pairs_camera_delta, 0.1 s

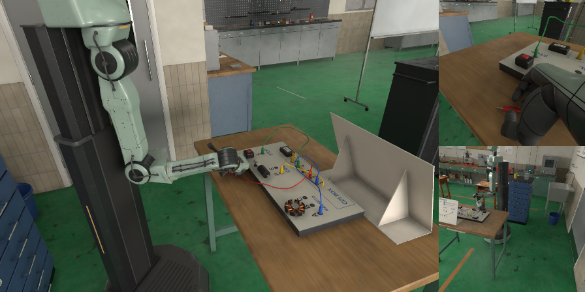R 40 116 1228, -32 56 77, 76 -34 56, 11, tips 22 35 129, 23 78 130, 8 53 90, -13 48 80. Base. Camera 700, -5 -88 -48

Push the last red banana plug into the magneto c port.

position x=+0 y=+6 z=+6 rotation rx=+0.3 ry=+0.3 rz=+0.0 grip=-1 thumb thumb_x=+0 thumb_y=+0 thumb_z=+0 index index_x=+0 index_y=+1 index_z=+0 middle middle_x=+0 middle_y=+0 middle_z=+0 ring ring_x=+0 ring_y=+0 ring_z=+0
